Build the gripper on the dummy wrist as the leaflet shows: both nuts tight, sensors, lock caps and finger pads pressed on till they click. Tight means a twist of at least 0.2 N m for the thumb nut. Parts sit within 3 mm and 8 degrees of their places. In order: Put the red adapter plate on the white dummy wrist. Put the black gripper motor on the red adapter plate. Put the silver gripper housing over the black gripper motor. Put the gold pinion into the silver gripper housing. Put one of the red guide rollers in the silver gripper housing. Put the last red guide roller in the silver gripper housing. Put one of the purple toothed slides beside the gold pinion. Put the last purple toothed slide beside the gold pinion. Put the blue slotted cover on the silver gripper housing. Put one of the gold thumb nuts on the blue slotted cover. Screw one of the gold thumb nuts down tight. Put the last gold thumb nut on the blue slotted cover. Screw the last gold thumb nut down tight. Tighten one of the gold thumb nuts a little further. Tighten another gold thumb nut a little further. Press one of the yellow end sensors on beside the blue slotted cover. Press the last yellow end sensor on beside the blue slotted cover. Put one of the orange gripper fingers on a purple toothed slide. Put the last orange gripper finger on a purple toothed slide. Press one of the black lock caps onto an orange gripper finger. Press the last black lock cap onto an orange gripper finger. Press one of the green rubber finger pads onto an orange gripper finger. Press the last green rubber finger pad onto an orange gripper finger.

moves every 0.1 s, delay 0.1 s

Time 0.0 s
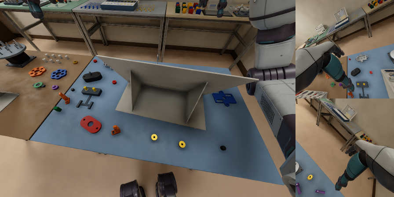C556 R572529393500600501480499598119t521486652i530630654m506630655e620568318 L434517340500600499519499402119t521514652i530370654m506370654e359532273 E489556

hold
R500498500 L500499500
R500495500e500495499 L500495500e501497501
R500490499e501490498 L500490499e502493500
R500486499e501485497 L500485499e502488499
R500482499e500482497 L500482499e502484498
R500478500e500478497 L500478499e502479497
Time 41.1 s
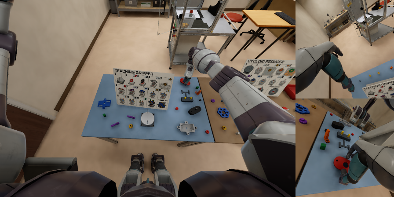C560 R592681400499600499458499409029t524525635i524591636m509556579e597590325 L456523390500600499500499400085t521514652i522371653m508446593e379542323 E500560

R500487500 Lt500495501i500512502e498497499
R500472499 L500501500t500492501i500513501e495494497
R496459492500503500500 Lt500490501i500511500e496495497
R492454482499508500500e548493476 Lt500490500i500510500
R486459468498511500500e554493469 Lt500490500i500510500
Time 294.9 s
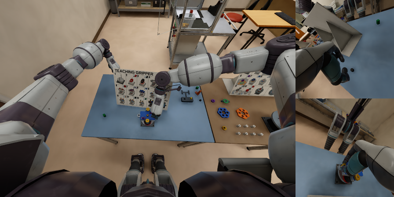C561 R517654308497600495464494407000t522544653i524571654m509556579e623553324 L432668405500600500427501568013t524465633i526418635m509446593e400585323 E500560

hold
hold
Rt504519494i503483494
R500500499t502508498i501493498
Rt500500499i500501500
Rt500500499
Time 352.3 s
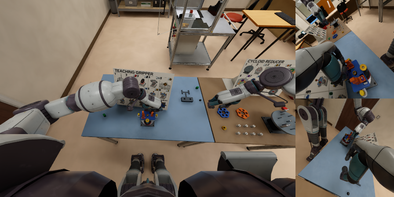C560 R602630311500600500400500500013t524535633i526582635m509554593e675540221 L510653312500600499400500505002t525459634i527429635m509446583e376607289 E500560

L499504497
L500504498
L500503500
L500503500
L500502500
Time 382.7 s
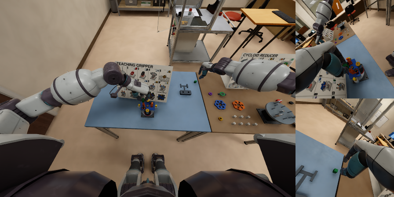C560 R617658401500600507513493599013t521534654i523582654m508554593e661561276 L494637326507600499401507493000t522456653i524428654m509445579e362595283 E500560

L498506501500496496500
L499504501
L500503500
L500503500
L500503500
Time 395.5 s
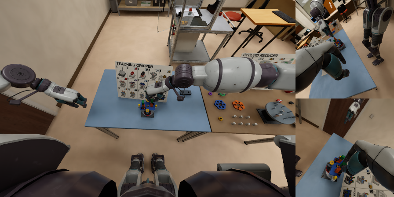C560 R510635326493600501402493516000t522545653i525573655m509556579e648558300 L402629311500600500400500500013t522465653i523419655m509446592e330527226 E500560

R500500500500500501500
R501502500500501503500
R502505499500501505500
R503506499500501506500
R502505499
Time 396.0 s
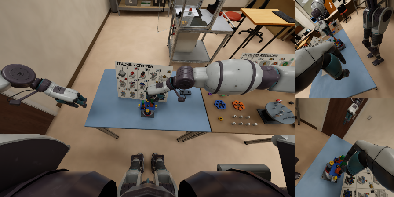C560 R510636326487599501402487517000t522545653i526573655m509556579e650559296 L402629311500600500400500500013t522465653i523419655m509446592e330527226 E500560

R501504500
R500503500
R500503500
R500503500
R500503500
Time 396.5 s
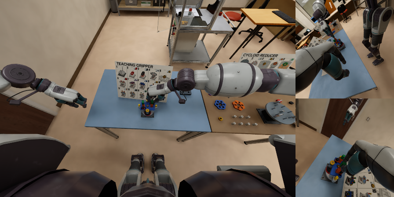C560 R510638326486599501402486517000t522545653i526573655m509556579e650560295 L402629311500600500400500500013t522465653i523419655m509446592e330527226 E500560

R500503500
R500504500
R500506500
R500507499
R500506500t505522492i502479492
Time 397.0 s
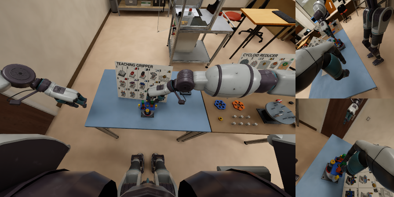C560 R510640326486599501402486517000t522546653i526573655m509556579e650561295 L402629311500600500400500500013t522465653i523419655m509446592e330527226 E500560

R500504500
R500505500
R500505499
R500504500
R500502500
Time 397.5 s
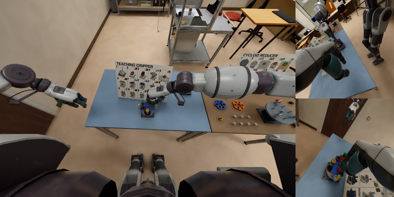C560 R510643326486599501402486517000t523545653i524573654m509556579e649563295 L402629311500600500400500500013t522465653i523419655m509446592e330527226 E500560

R500502500
hold
R500502500
R500502500
hold
R500502499
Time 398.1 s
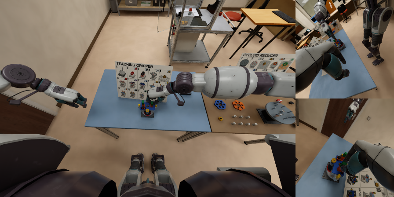C560 R510643326486599501402486517000t523545653i524573654m509556579e649563295 L402629311500600500400500500013t522465653i523419655m509446592e330527226 E500560

hold
R500502500
hold
hold
hold
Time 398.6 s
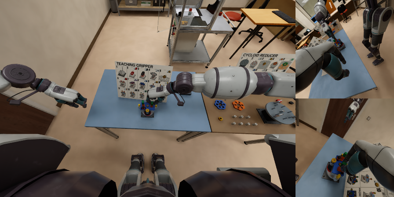C560 R510644326486599501402486517000t522545653i524573654m509556579e649563295 L402629311500600500400500500013t522465653i523419655m509446592e330527226 E500560

R499501500
R499500500
hold
R499500500
R498500499
hold
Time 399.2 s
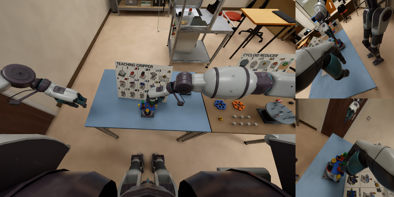C560 R510643326486599501402486517000t523545653i524573654m509556579e649563296 L402629311500600500400500500013t522465653i523419655m509446592e330527226 E500560

hold
hold
R499501500t503522492
hold
hold
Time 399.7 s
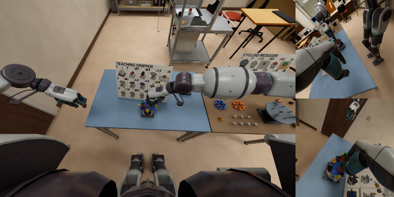C560 R509643326486599501402486517000t522545653i524573654m509556579e649563296 L402629311500600500400500500013t522465653i523419655m509446592e330527226 E500560

R499500500
hold
hold
hold
hold
R500501500
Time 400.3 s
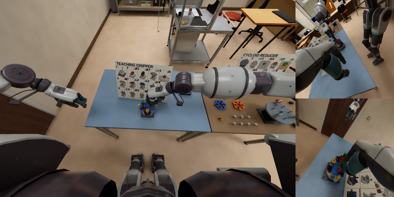C560 R509643326486599501402486517000t522545653i524573654m509556579e649564296 L402629311500600500400500500013t522465653i523419655m509446592e330527226 E500560

R501501500
R502500500
R503500500
hold
R502500500
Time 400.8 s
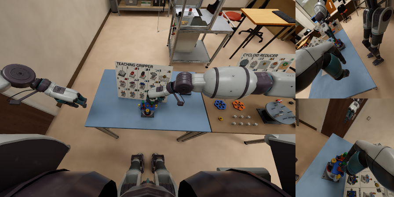C560 R510643326486599501402486517000t522545653i524573654m509556579e649563295 L402629311500600500400500500013t522465653i523419655m509446592e330527226 E500560

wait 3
Rt502511497i502490497
Rt499500500i500499500
Rt500499500i500501500
hold
Rt501500500i500501500
Rt501499500
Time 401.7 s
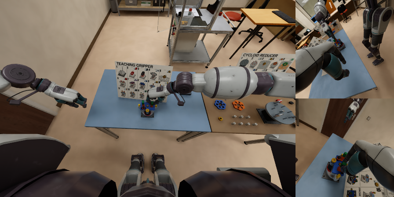C560 R510643326486599501402486517002t522543653i524576655m509556579e649563295 L402629311500600500400500500013t522465653i523419655m509446592e330527226 E500560

Rt500495500i499505500m500500501
Rt500491499i499508499m500500502
Rt499493500i499507500m500499509
Ri500502500m500499506
Rm500500508
Ri500498500m499502504
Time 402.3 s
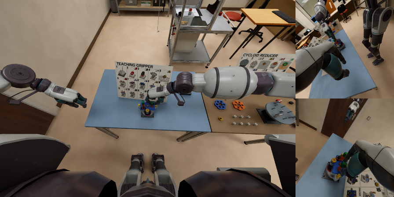C560 R510643326486599501402486517013t521535653i523583655m509554586e649563295 L402629311500600500400500500013t522465653i523419655m509446592e330527226 E500560

R500498500m499501504
R500495500m500500503e501495501
R500490500e502492501
R500484500e502491500
R502477500m500499502e504488498
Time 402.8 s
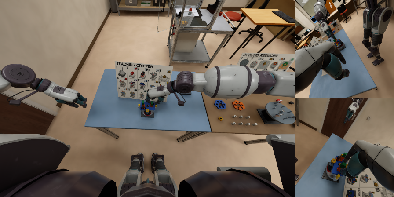C560 R510640326486599501402486517013t521534653i523581655m509555591e650561295 L402629311500600500400500500013t522465653i523419655m509446592e330527226 E500560

R506472499e507483496
R518474497500499499500e514480487
R534481494500497498500e522479472
R548489492499497498500e528480459
R554495490499497498500e528483452
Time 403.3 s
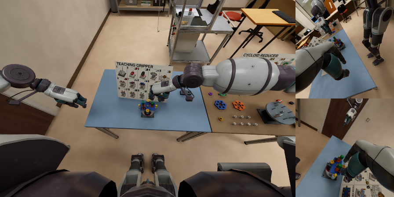C561 R520629324488599502402488515013t521534653i523581655m509554593e659551284 L402629311500600500400500500013t522465653i523419655m509446592e330527226 E500560

R555501490499497497500e526487451
R555500491499497497500e523488450
R555501491499497497500e520489450
R555502491499497497500e517489451
R556501492499497497500
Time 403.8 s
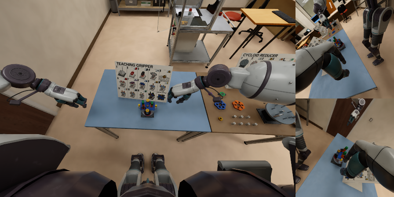C560 R548628319492600501401491510013t521534653i523581655m509554593e671544258 L402629311500600500400500500013t522465653i523419655m509446592e330527226 E500560

R556502491499497497500 L500500500
R556503490499497497500
R555502491499497497500
R555501491499497497500
R554502491499497497500
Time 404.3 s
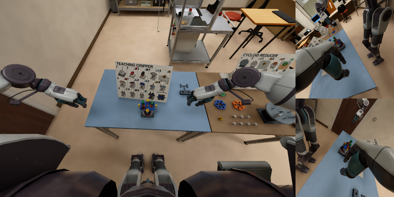C560 R576629315495600500400495505013t521534653i523581655m509554593e675540235 L402629311500600500400500500013t522465653i523419655m509446592e330528226 E500560

R550501492500497497500
R544501493500497497500
R536501494
R528502496499498498500
R519501498
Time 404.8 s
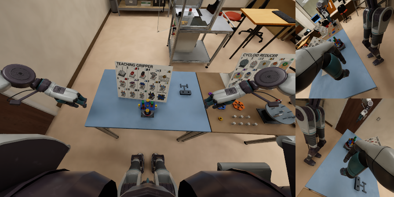C560 R599629311499600501400499501013t521534653i523581655m509554593e675537223 L402629311500600500400500500013t522465653i523419655m509446592e330528226 E500560

R509501499
hold
hold
R500500500
hold
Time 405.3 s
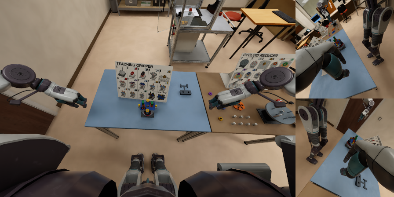C560 R602630311500600500400500500013t521534653i523581655m509554593e675536222 L402629311500600500400500500013t522465653i523419655m509446592e330528226 E500560

hold
hold
hold
hold
hold
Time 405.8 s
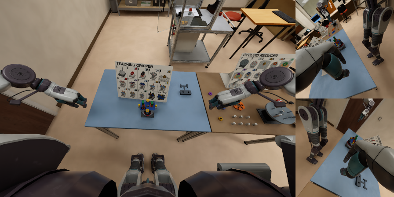C560 R602630311500600500400500500013t521534653i523581655m509554593e675536222 L402629311500600500400500500013t522465653i523419655m509446592e330528226 E500560

done
